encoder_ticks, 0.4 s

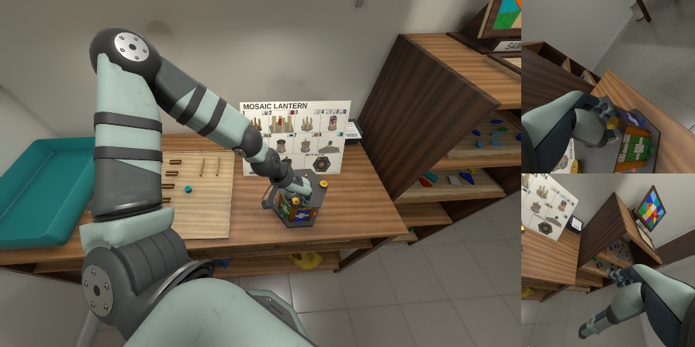R joints 169 53 58 123 79 -21 -25, 404 -252 422, 1 0 -100, 100 0 1, 81, tips 13 -10 103, 18 89 104, 3 90 105, -11 90 102. L joints 136 35 28 130 12 6 -65, 414 108 165, 1 1 -100, -58 82 0, 17, tips 12 -24 104, 20 -53 105, 5 -55 105, -8 -36 48. Torso joints 738. Base. Head 33 53. Camera 116 41 684, 51 33 -80, 55 -84 0
3972,2650,2705,3450,2947,1807,1768,81,13,-10,103,18,89,104,3,90,105,-11,90,102,3593,2449,2370,3531,2181,2121,1311,17,12,-24,104,20,-53,105,5,-55,105,-8,-36,48,738,0,0,2048,2425,2648

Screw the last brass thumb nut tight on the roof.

3972,2650,2705,3449,2947,1808,1767,81,13,-10,103,18,89,104,3,90,105,-11,90,102,3537,2383,2346,3322,2083,1662,854,3,13,-40,99,19,-46,103,5,-47,103,-8,-35,48,738,0,0,2048,2424,2647
